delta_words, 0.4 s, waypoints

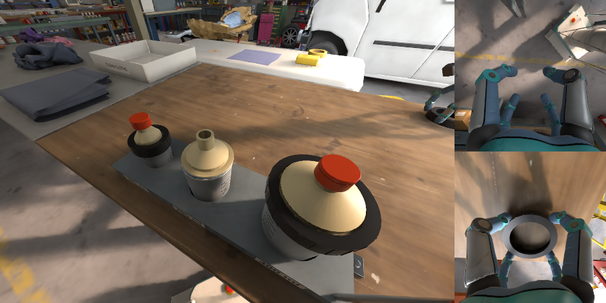R 616 232 360, 0 100 0, 94 0 35, 80, tips 0 -47 123, 47 0 123, 0 47 123, -47 0 123. L -453 31 39, 0 100 0, 93 0 36, 58, tips 0 35 123, 35 0 123, 0 -36 123, -36 0 123. Base. Head -21 46. Camera 248, 0 72 69, 100 0 0

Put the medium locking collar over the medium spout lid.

R left 2 up 6 close 19t500536489i446500474m500446472r554500474 L away 1 tipaway 0 close 1t500500500i500500500m500500500r500500500 B499500501
